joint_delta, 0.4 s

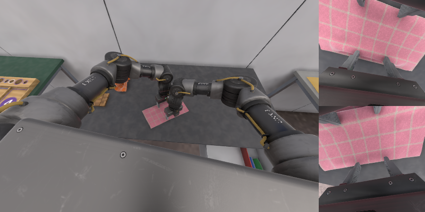R joints 71 -1 -106 80 -71 -16 131, 446 -7 831, 0 0 -100, 65 -76 0, 68. L joints 74 5 -108 68 -66 -8 16, 529 72 832, 0 0 -100, -65 76 0, 71. Torso joints 843. Base. Head 12 60. Camera 116 14 1521, 49 10 -87, 21 -98 0

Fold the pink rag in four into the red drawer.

R501495493499505502524500 L500489492482506509475496 T501 B500500500
